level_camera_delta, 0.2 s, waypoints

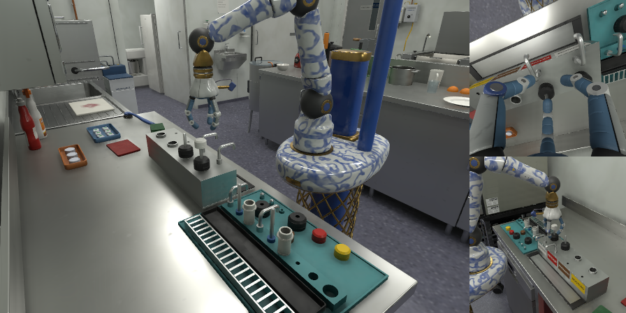R -96 319 916, 1 100 -2, -27 -2 -96, 48, tips 0 -32 146, 28 16 147, -28 16 147. Base. Camera 1429, 0 43 90, 100 1 0

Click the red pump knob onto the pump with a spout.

R536501462500496500501t500500500i500500500m500500500 B500500500
